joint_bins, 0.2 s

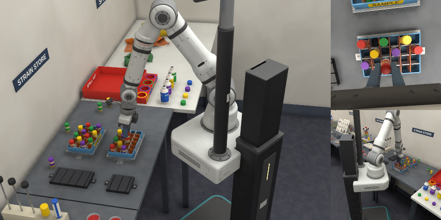R joints -46 28 133 -8 11 17, 351 290 100, 12 8 -99, 59 -81 0, 21. Torso joints 532. Base. Camera -846 1051 1190, 63 -52 -57, -66 -75 -4

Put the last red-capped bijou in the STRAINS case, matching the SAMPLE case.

128 134 128 123 122 133 30 128 128 128 128
